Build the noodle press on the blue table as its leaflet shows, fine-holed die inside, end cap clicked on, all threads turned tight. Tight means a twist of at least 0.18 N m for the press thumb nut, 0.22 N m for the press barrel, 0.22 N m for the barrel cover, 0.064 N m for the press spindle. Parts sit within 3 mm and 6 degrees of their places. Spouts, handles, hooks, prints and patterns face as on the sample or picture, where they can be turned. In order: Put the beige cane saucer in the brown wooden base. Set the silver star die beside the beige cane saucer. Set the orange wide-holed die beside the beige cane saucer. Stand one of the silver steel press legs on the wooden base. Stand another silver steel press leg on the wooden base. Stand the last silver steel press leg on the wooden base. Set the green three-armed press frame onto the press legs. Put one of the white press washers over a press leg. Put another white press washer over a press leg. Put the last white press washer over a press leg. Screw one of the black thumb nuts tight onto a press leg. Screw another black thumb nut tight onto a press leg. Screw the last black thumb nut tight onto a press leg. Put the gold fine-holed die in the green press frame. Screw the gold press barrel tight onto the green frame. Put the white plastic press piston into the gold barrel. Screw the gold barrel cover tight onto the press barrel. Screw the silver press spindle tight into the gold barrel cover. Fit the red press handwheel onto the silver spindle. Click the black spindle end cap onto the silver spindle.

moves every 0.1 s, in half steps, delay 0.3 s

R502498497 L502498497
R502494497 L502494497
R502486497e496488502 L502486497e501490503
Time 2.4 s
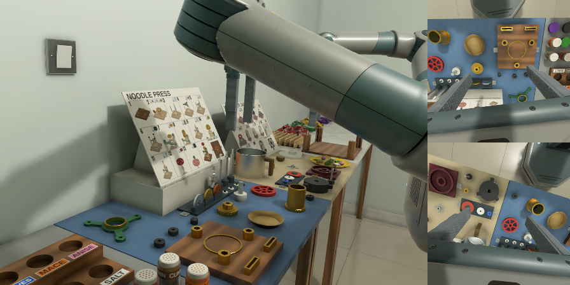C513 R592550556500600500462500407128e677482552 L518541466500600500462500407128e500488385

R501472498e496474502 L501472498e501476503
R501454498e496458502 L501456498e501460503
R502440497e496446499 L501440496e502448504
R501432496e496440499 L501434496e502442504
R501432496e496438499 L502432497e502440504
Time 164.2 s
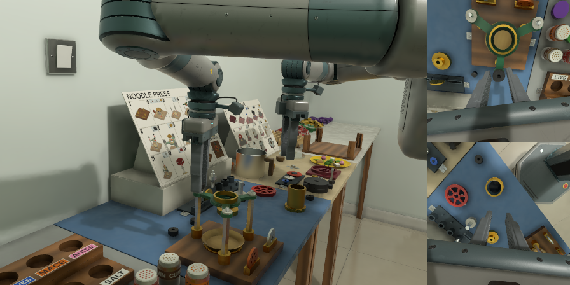C513 R560571508501600500518500402032e611504575 L495579453500600500482500402036e475489373

L501498498500352500500
L501498498502352501500e499508497
L501498498502352501500
L501496498502352501500
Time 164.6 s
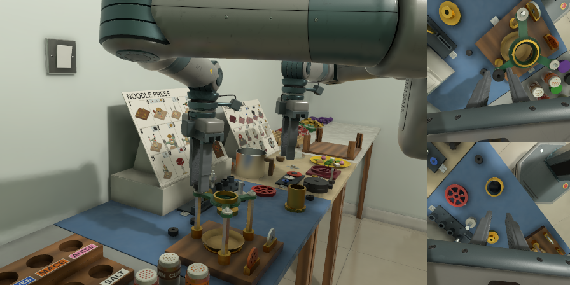C513 R560571508501600500518500402032e611504575 L495579453500600500557499418036e475490373

L501496498500352500500e500508500
L502498497500352500500
L502498497500352500500
L502498497500352500500e500508500
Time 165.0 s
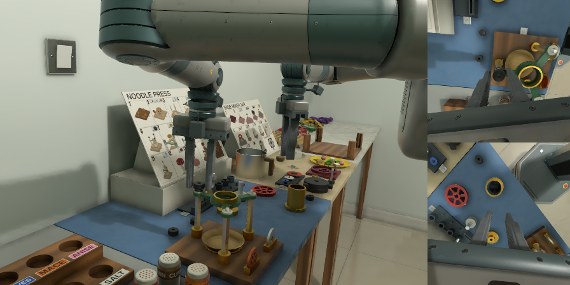C513 R560571508501600500518500402032e611504575 L495579453500600500596500473036e475491372

L501498498500352500500
L501498498502352501500
L501498498502352501500
L501498498502352501500e500506500
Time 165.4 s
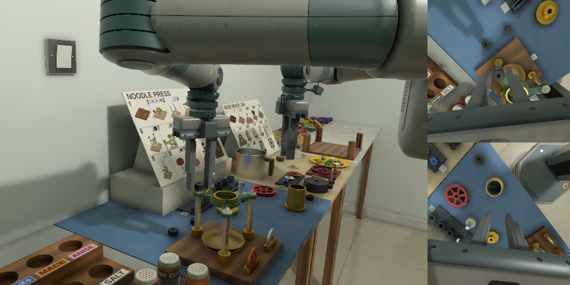C513 R560571508501600500518500402032e611504575 L495579453500600500582500557036e475493372

L501498498500352500500
L501498498500352500500
L501496498500352500500
L501498498500360500500
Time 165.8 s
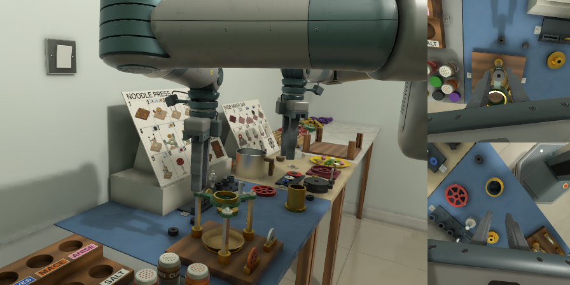C513 R560571508501600500518500402032e611504575 L495578453500600500517500598036e475494371

L501498498500396500500
L501498498500438500500
hold
L502498497500492500464
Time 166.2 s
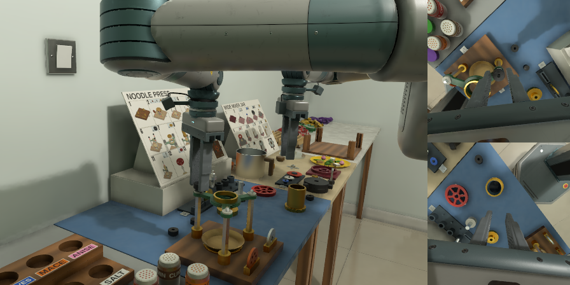C513 R560571508501600500518500402032e611504575 L495578453500600500444500583036e475496371

hold
hold
hold
L501498498500502500500
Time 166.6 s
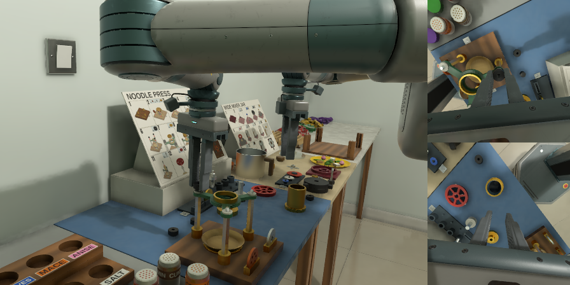C513 R560571508501600500518500402032e611504575 L495578453500600500430500571025e475497371

L501502498500516500500e499496504
L501504498500536500500
L501506498500576500500
L501506498500610500500
L501506498500636500500e501496503
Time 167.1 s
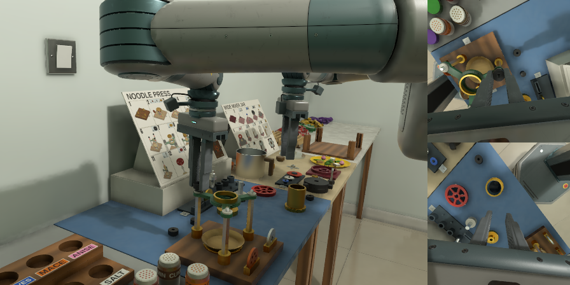C513 R560571508501600500518500402032e611504575 L495578453500600500433500574025e475496371

L502506497500650500500
L502506497500654500500
L502506497500656500500e499490504
L502506497500656500500
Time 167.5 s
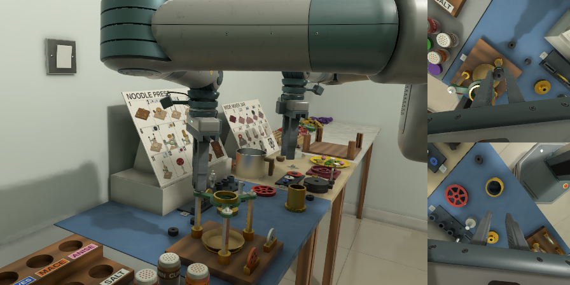C513 R560571508501600500518500402032e611504575 L495578453500600500481500598025e475495372

L501506498500656500500
L501506498500658500500
L501506498500658500500e501496503
L501506498500658500500
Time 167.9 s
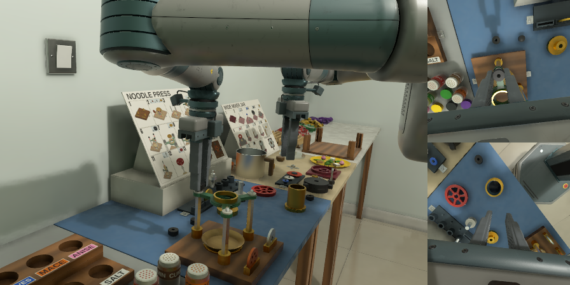C513 R560571508501600500518500402032e611504575 L495578453500600500559500581025e475493372

L501506498500656500500
L501506498500656500500e499492504
L501506498500656500500
L499506497501656498500
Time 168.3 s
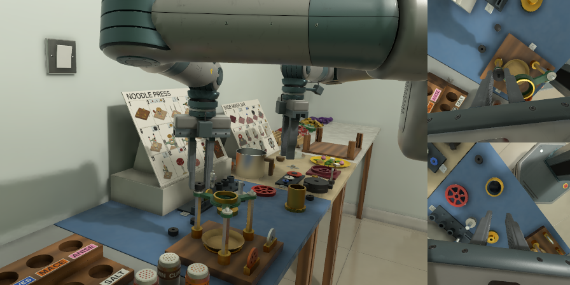C513 R560571508501600500518500402032e611504575 L495578453500600500599500512025e475492372

L499506497501656498500
L499506497503656499500e500498500
L502506497502656501500
L501506498502658501500
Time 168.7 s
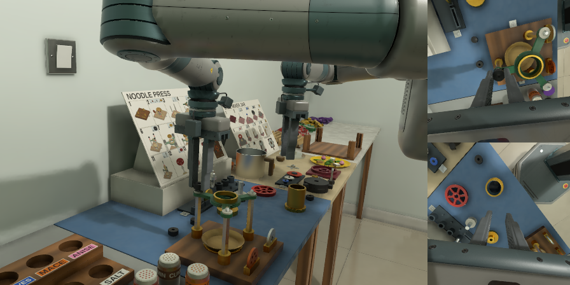C513 R560571508501600500518500402032e611504575 L495578453500600499576499435025e475490373

L501506498502658501500
L501506498500658500500
L501506498500656500500e501496503
L501506498500656500500
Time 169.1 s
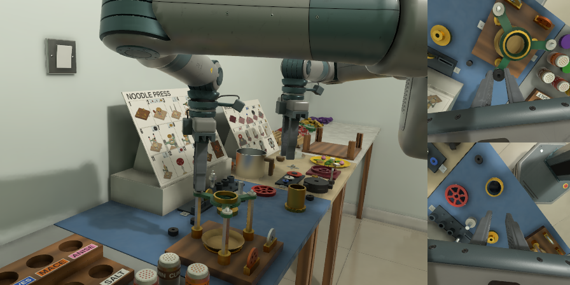C513 R560571508501600500518500402032e611504575 L495578453500600500504500400025e475489373

L501506498500656500500
L501506498500656500500e501496506
L501506498500650500500
L501506498501612498500
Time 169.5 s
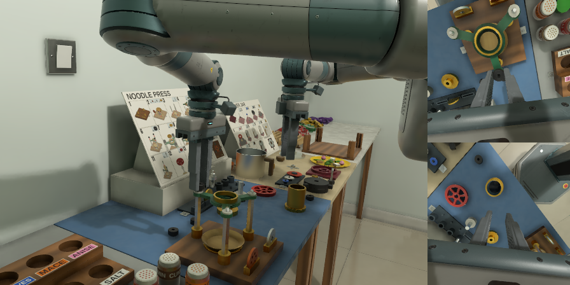C513 R560571508501600500518500402032e611504575 L495579453500600499430499429025e475488374

hold
hold
hold
hold
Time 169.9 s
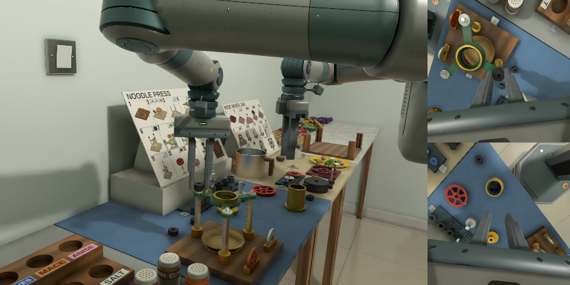C513 R560571508500600500518500402032e611505575 L495579453500600499400500493025e476487374

hold
L502506497500502500511
hold
hold
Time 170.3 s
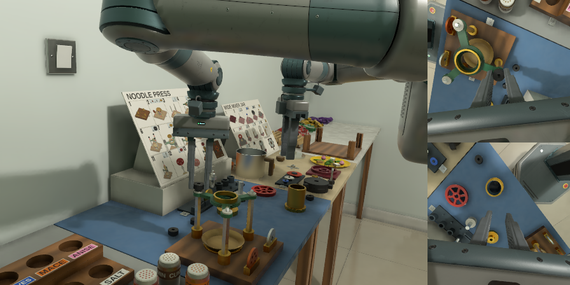C513 R560571508501600500518500402032e611505575 L495579453500600499400500500025e476487374

hold
L503498499502492501500
L501498498502456501500
L501498498502414501500
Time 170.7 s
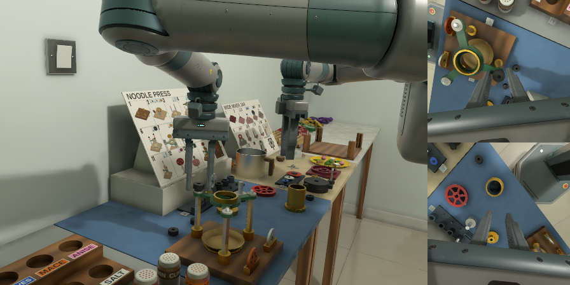C513 R560571508501600500518500402032e611505575 L495580453500600499400500501036e476487374

L501498498500378500500
L501498498500362500500e501504503
L501498498501356498500
L501496498500354500500
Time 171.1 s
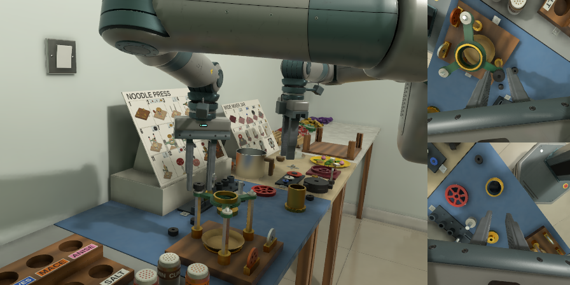C513 R560571508501600500518500402032e611505575 L495579453500600500401500484036e475488374

L501496498500352500500
L501496498500352500500
L502498497500352500500e500506500
L502498497502352501500
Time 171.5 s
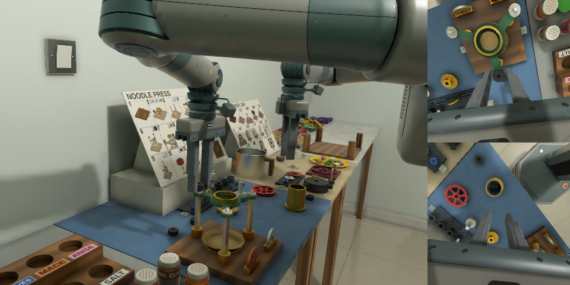C513 R560571508501600500518500402032e611505575 L495579453500600500446500416036e475489373

L502498497502352501500
L501498498502352501500e498504499
L501498498501352498500
L501498498501352498500
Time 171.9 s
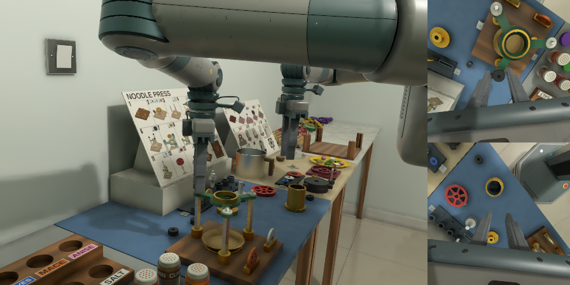C513 R560571508501600500518500402032e611505575 L495579453500600500521500402036e475489373

L501500498500352500500e500506500
L501498498500352500500
L501496498500352500500
L501496498500352500500
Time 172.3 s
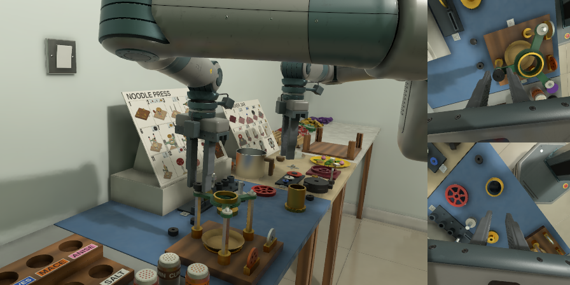C513 R560571508501600500518500402032e611504575 L495579453500600500584500446036e475490373

L502498497500352500500e500508500
L502498497500352500500
L501498498502352501500
L501498498502352501500e498506499
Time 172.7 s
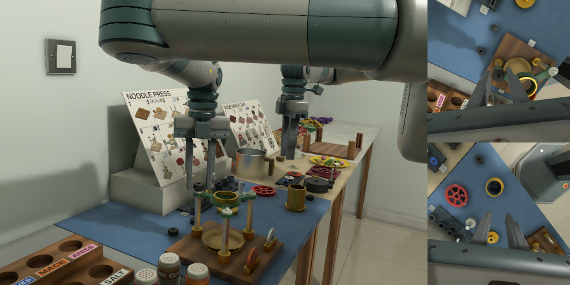C513 R560571508501600500518500402032e611505575 L495579453500600500598500521036e475491372

L501498498500352500500
L501498498500352500500
L501496498500352500500e499504504
L501498498500352500500
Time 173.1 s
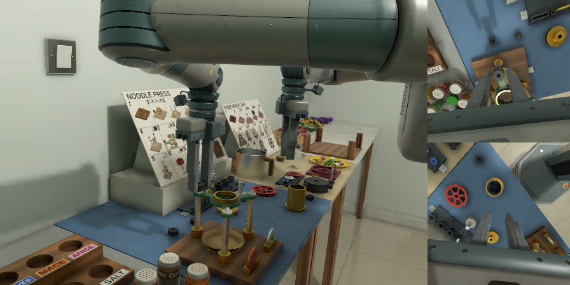C513 R560571508501600500518500402032e611504575 L495579453500600500554500584036e475492372

L501498498500352500500
L501498498500358500500
L501498498500396500500
L502498497500438500500
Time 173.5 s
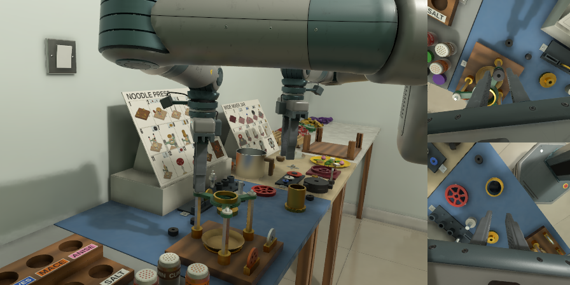C513 R560571508501600500518500402032e611505575 L495579453500600500479500598036e475493372

hold
L502498497500492500464
L501498498500498500500
hold
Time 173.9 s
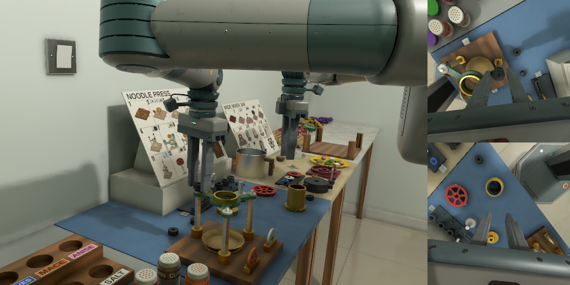C513 R560571508501600500518500402032e611505575 L495579453500600500431500573036e475494372

hold
L501498498500502500500
L501502498500516500500
L501506498500538500500e499496504
L501506498500576500500
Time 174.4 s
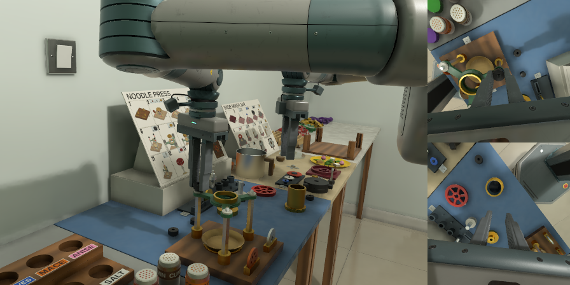C513 R560571508501600500518500402032e611505575 L495579453500600500430500571025e475494372

L501506498500610500500
L501506498502636501500
L501506498502648501500e499494502
L501506498502654501500
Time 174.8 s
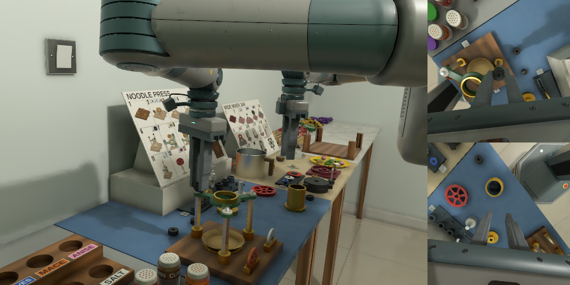C513 R560571508501600500518500402032e611505575 L495579453500600500442500581025e475493372

L501506498502656501500
L501506498500658500500
L501506498500658500500
L501506498500656500500e498498499
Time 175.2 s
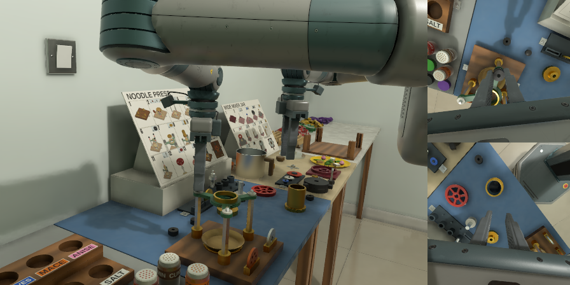C513 R560571508501600500518500402032e611505575 L495579453500600500511500599025e475492372

L501506498503656499500
L501506498503656499500
L501506498501656498500e500496500
L501506498500656500500
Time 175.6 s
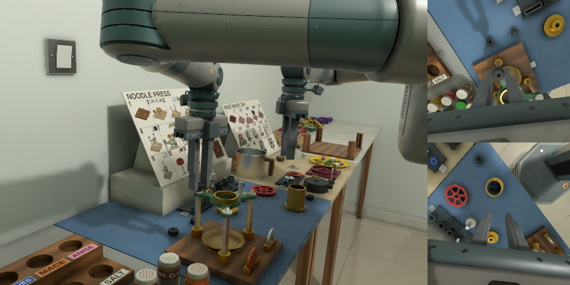C513 R560571508501600500518500402032e611505575 L495579453500600499574501567025e475491373

L501506498500658500500
L501506498500658500500
Re497500501 L502506497501658498500e500498500
L502506497501656498500
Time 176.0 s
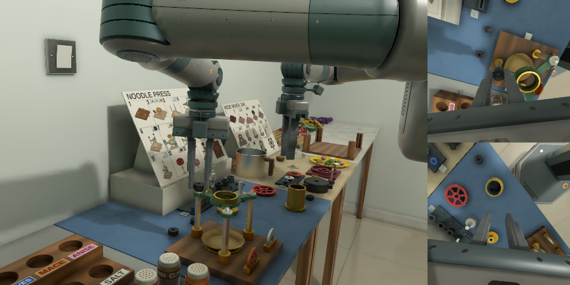C513 R560571508501600500518500402032e611504575 L495579453500600499600500492025e475490373

L502506497501656498500
L502506497500656500500e501498503
L502506497500656500500
L502506497500656500500
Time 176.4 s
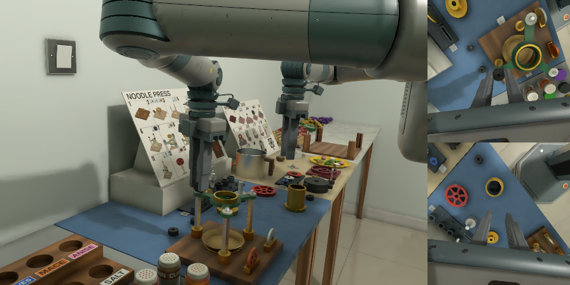C513 R560571508500600500518500402032e611504575 L495579453500600499553499415025e475489373

L502506497500656500500e499498502
Re502500501 L502506497500658500500
L501506498500658500500
L501506498500658500500e501498506
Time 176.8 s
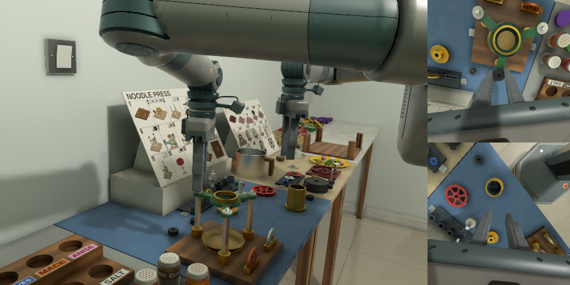C513 R560571508501600500518500402032e610504575 L495579453500600500474500403025e475488373

L501506498500650500500
L501506498500610500500
L502506497500566500500
hold
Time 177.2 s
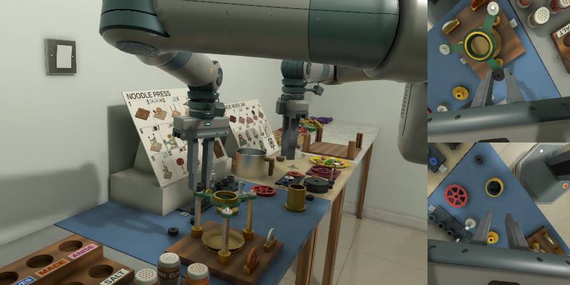C513 R560571508501600500518500402032e611504575 L495579453500600500411500454025e475488373

hold
hold
hold
L502506497500500500511
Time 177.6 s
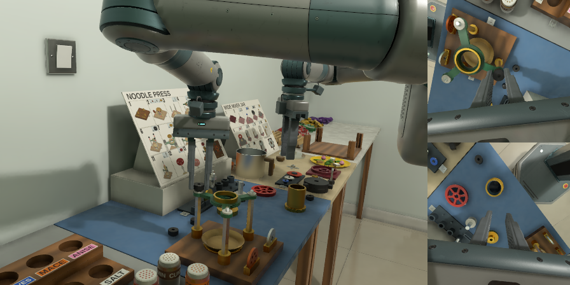C513 R560571508501600500518500402032e610505575 L495579453500600499400500499025e476487374

hold
hold
L501500498
L501498498502494501500
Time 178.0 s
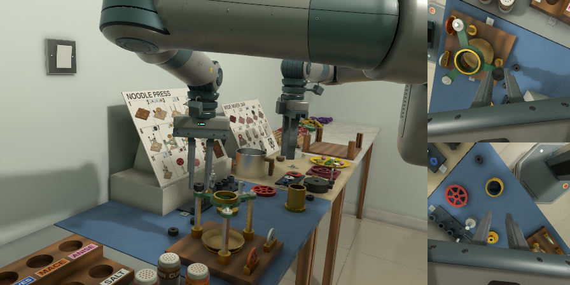C513 R560571508501600500518500402032e610505575 L495579453500600499400500501025e476487374

L501496498502458501500
L501498498502414501500
L501498498500378500500
L501498498500362500500e501504503
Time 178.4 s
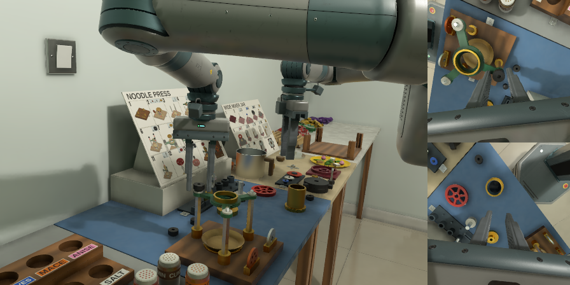C513 R560571508501600500518500402032e610505575 L495580453500600499400500500036e476487374

L501498498500356500500
L501496498500354500500
L502496497501352498500
L502496497501352498500e499502497
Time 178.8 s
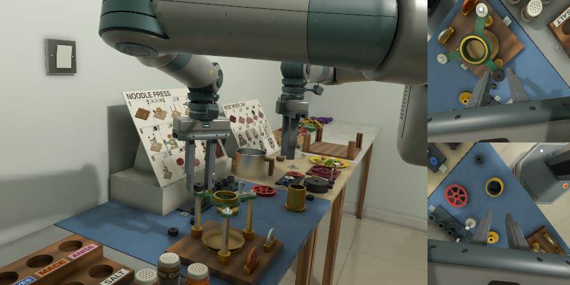C513 R560571508501600500518500402032e611505575 L495580453500600500413500450036e475488374

L502498497502352501500
L501498498500352500500
L501498498500352500500
L501498498500352500500
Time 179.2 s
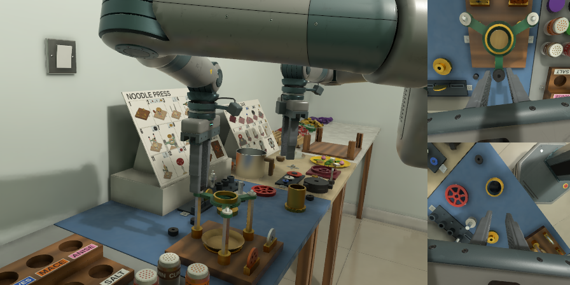C513 R560571508501600500518500402032e610505575 L495579453500600500473500404036e475489373

L501498498500352500500e500502500
L501498498500352500500
L501498498502352501500
L502498497502352501500
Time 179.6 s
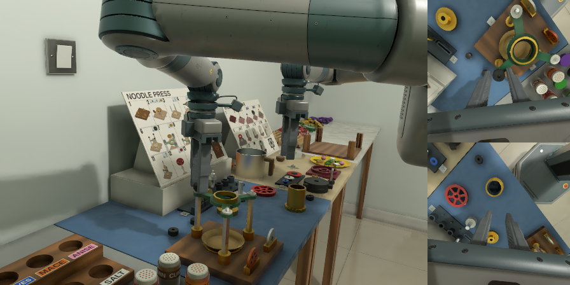C513 R560571508501600500518500402032e610505575 L495579453500600500540500408036e475489373

L502498497500352500500
L502498497500352500500e500504500
L501498498500352500500
L501496498500352500500
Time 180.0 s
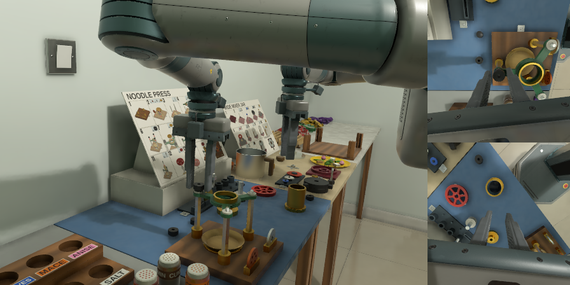C513 R560571508501600500518500402032e610505575 L495579453500600500596500473036e475489373

L501496498500352500500
L501496498500352500500
L501498498500352500500e499504502
L501498498502358501500
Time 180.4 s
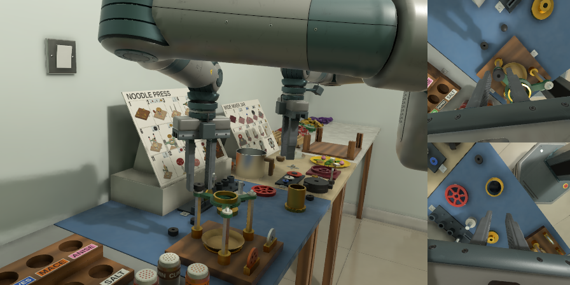C513 R560571508501600500518500402032e610506575 L495579453500600500592500540036e475490373

L501498498502396501500
L501500498500438500500
L501498498500474500500
L501498498500490500464
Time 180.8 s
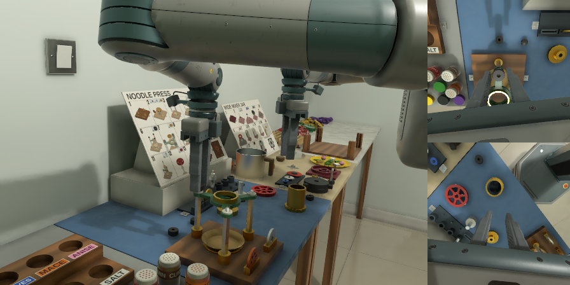C513 R560571508501600500518500402032e610505575 L495579453500600500528500596036e475491372

hold
hold
hold
L502498497500498500500
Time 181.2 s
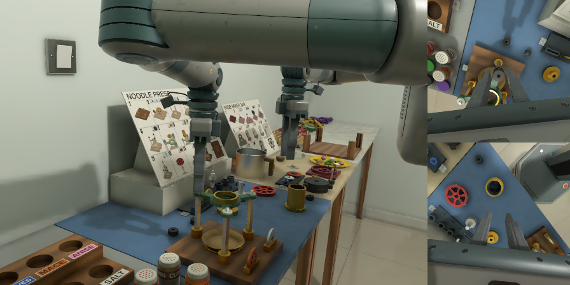C513 R560571508501600500518500402032e611505575 L495579453500600500501500600036e475491372

L502498497500484500500
L502500497500470500500
L501504498500470500500
L501510498500486500500
L501512498500536500500
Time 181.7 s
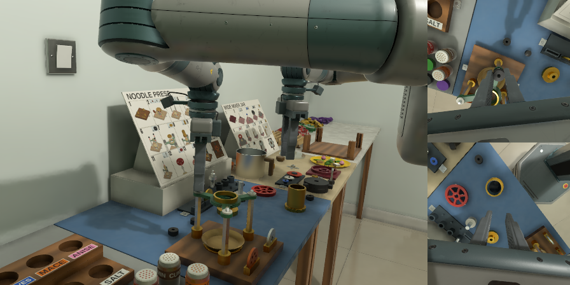C513 R560571508501600500518500402032e611505575 L495579453500600500499500600025e475491372

L501512498500586500500e501504506
L501512498500626500500e501500506
L501512498500646500500e499498504
L501512498500654500500e499502502
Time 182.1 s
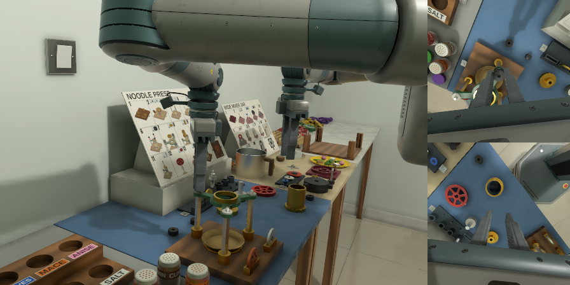C513 R560571508500600500518500402032e611504575 L495579453500600500490500600025e475492372

L501512496500656500500e501502503
L501512496500658500500e501502503
L501512496500658500500e501502503
L501512498500658500500e501502506
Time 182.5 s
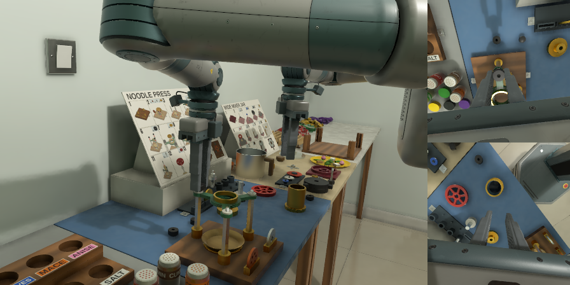C513 R560571508500600500518500402032e610505575 L495579453500600500556500583025e475490373

L501512498500658500500e501502503
Re503498499 L501512498502658501500e501504503
L501512498502658501500e499504502
L501512498502658501500e499506502
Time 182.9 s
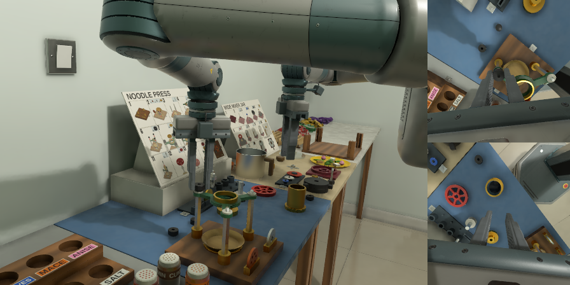C513 R560571508500600500518500402032e610505575 L495579453500600500599500515025e475489373

L501512498502658501500e498504499
L501512498502658501500e499504502
Re502506501 L501512498500658500500
L501512498500658500500
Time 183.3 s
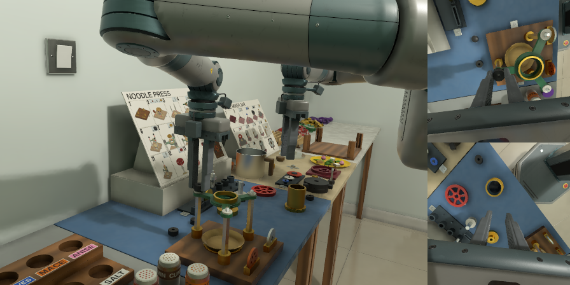C513 R560571508500600500518500402032e610504575 L495579453500600499578499438025e476488373

L501512498500658500500e501502503
L501512498500656500500
L501512498500656500500
L501512498500658500500
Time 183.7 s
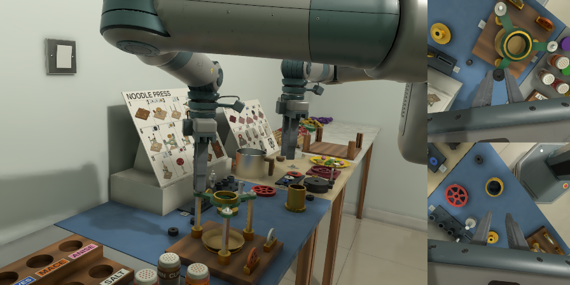C513 R560571508500600500518500402032e611504575 L495579453500600499507499400025e475488374

L501512498500658500500
L501512498500658500500e498504499
L502512497500652500500e498502499
L502512497500614500500e501500503
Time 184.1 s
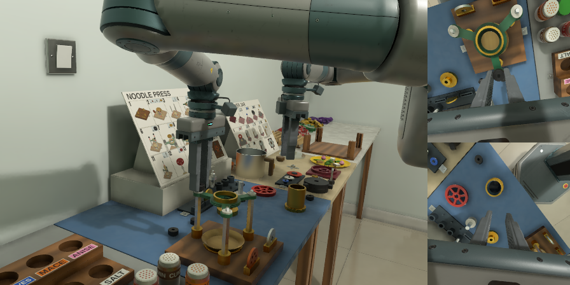C513 R560571508501600500518500402032e610505575 L495579453500600499440499420025e476487374

L502510497500572500500
hold
hold
hold
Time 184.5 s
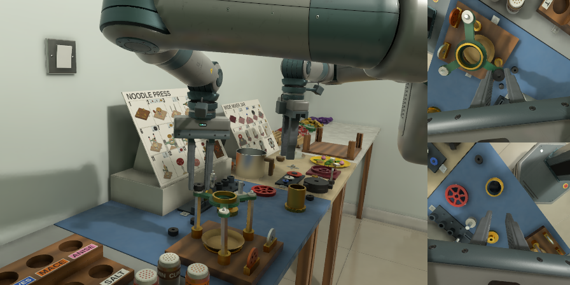C513 R560571508500600500518500402032e611504575 L495579453500600500401500486027e476487374

hold
L502504497500494500500
L502500497500486500511
L502500497500484500500
